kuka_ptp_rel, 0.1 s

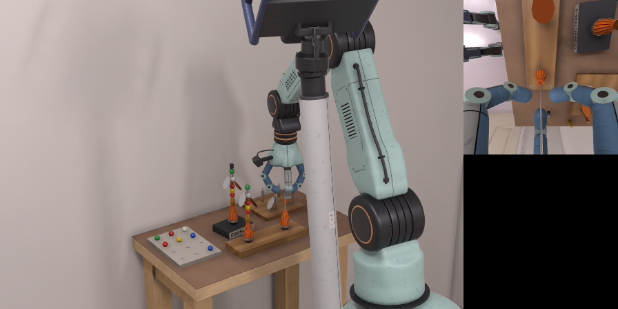R joints 12 14 113 2 46 18, 415 -87 123, 0 0 -100, 86 -51 0, 27, tips 0 -22 133, 19 11 133, -19 11 133. Torso joints 283. Base. Camera -991 1041 937, 77 -53 -36, -57 -82 -2

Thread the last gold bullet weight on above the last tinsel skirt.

PTP_REL {A1 0.20, A2 -1.49, A3 -1.19, A4 -0.04, A5 2.69, A6 -0.10}
